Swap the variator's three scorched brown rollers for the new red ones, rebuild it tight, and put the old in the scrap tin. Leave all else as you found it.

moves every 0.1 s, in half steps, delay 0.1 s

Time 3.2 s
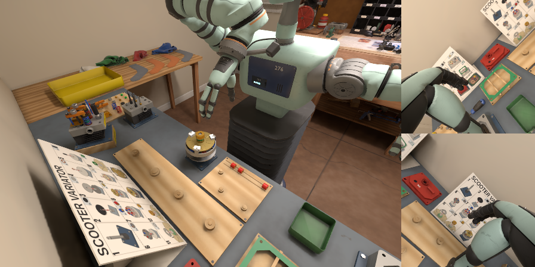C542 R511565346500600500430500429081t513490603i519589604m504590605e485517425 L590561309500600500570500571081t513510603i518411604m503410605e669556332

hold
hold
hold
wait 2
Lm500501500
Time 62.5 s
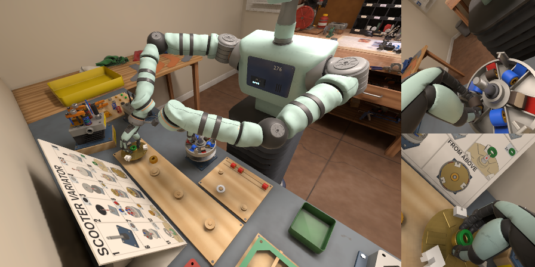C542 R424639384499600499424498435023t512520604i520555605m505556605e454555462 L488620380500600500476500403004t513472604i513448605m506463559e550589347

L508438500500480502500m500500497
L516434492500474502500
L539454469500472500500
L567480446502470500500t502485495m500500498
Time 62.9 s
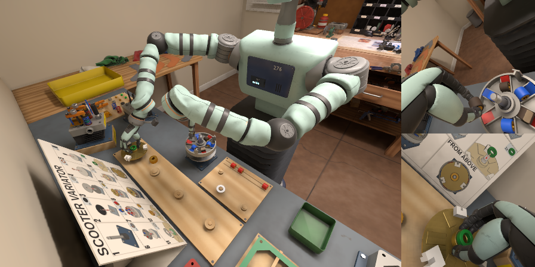C542 R424639384499600498424498435023t512520604i520555605m505556605e454555462 L492609377499600499494499400004t513472604i513448605m506463556e555586338

L582496434502470500500e584536428
L586504432502474498500e588536438
L584510432500476498500m500499498
R502494502 L582514434500476498500
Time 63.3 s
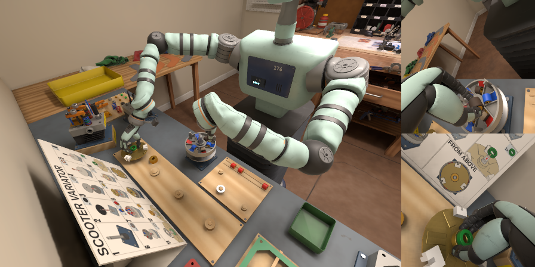C542 R424639384499600499424498435023t512520604i520555605m505556605e454555463 L509610362499600500515500401004t513472604i513448605m506463554e575594324

L582518434500478498500
L582520432500478498500e599524471
L582522432502478498500e599524479
L582522434502480498500e602518485
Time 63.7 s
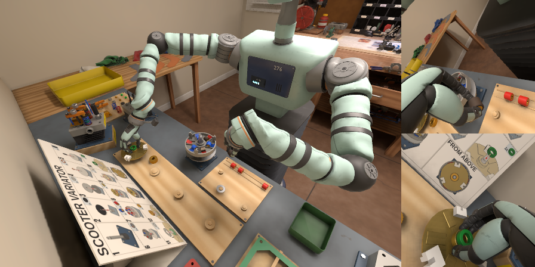C542 R424639384499600498424498435023t512520604i520555605m505556605e454555463 L526614348499600500532500405005t513472604i513448605m506462553e598599316

L582522434500480500500e600512491
L582522432500480500500e600510497
L582524434500480498500e596506503
L582522434500480498500e590502510
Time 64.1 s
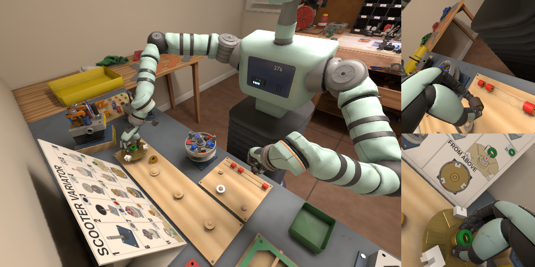C542 R424639384499600499424498435023t512520604i520555605m505556605e454555463 L544619333499600501546501411005t513472604i513448605m506462553e620601316

L580522434500478498500e586500516
L580522434498478498500e581498518
L582522432498480498500e575496522
L580522434500480500500e567496524
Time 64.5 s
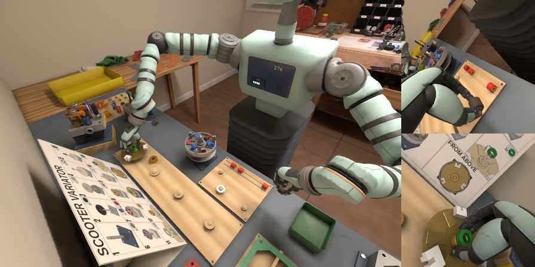C542 R424639384499600499424498435023t512520604i520555605m505556605e454555462 L561624318499600500560501420005t513472604i513448605m506462553e639601320

L576520438500480500500e557496522
L568518444498482498500e545498519
L551514459498486498500
L533508475500492498500
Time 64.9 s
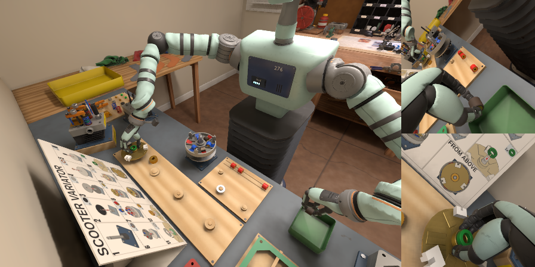C542 R424639384499600499424498435023t512520604i520555605m505556605e454555462 L575629306499600500570501429005t513472604i513448605m506462553e650600325

L518502490
hold
L500498502498500500500
L500496502
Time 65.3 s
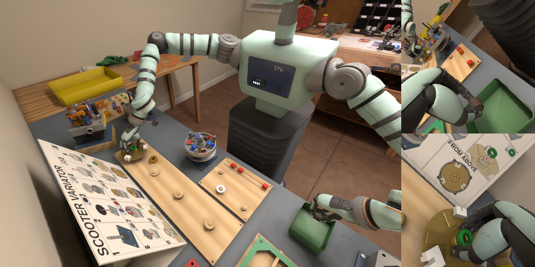C542 R424639384499600499424498435023t512520604i520555605m505556605e454555462 L577629304500600500571500430005t513472604i513448605m506462553e651600325

L502498502
L502508500
L502520500
L504534500
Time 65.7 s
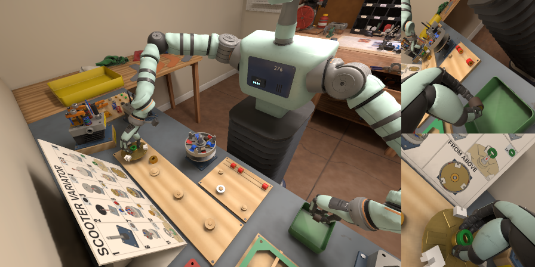C542 R424639384499600499424498435023t512520604i520555605m505556605e454555462 L577632304500600500571500430005t513472604i513448605m506462553e651601326

L504544500
L504542500
L502534502t502489496i502511496
L502524502t501496499i501504499
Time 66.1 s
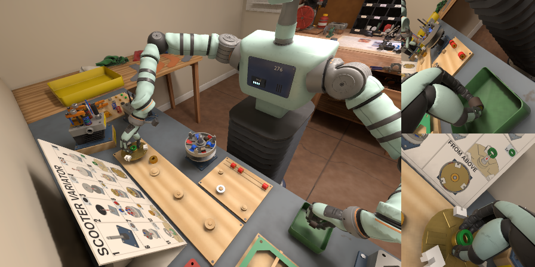C542 R424639384499600499424498435023t512520604i520555605m505556605e454555462 L578641304500600500571500430005t513472604i513448605m506462553e650606328

L502516502t500501500i500499500
Li500499500
Lt500502500i500498500
Lt500502500i500498500
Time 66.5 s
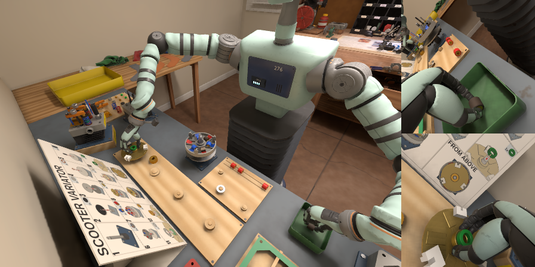C542 R424639384499600499424498435023t512520604i520555605m505556605e454555462 L578644304500600500571500430008t513474604i513446605m506462553e650608329

Lt500506500i500495500m500500501
Li500496500m500501504
Lm500500505
L500496502m500500505
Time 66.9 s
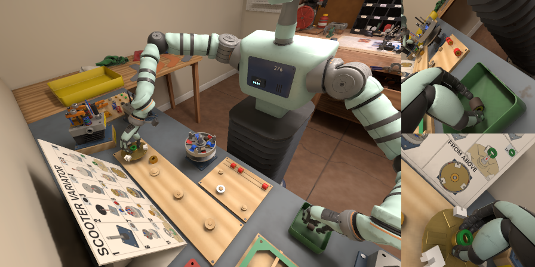C542 R424639384499600499424498435023t512520604i520555605m505556605e454555462 L578644304500600500571500430015t513480604i513441605m506463556e650608329

L498496504m499500505
hold
Lm500501503
hold
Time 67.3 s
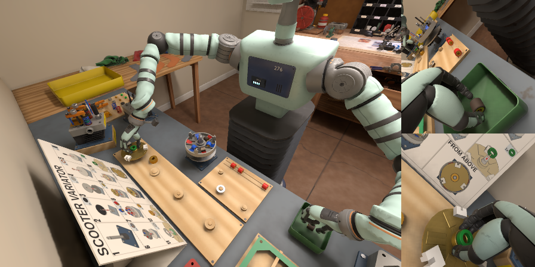C542 R424639384499600499424498435023t512520604i520555605m505556605e454555462 L577644304500600500571500430015t513480604i513441605m505463562e649608329

hold
L502484502
L502468502
L500452504e500480488
L494442510
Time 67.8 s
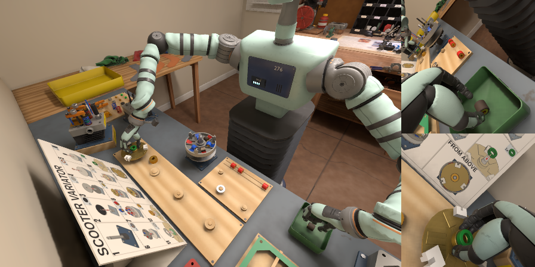C542 R424639384499600499424498435023t512520604i520555605m505556605e454555462 L577638304500600500571500430015t513480604i513441605m506464562e650605328

L479452533t500495499i500505499
L462472557t500499500i500501500
L450486571502498502500t500495499i500505499
L446494578t500502501i500498501e472526499
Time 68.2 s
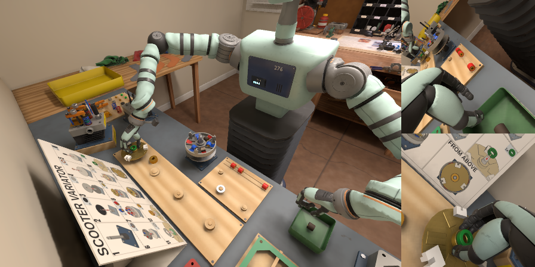C542 R424639384499600499424498435023t512520604i520555605m505556605e454555462 L570631315500600500571500430011t513478604i513444605m506464562e649603326

L444496580e464530499
L446498580500498500500e458528497
L450498575t500501500e458524497
L456496565e458522497
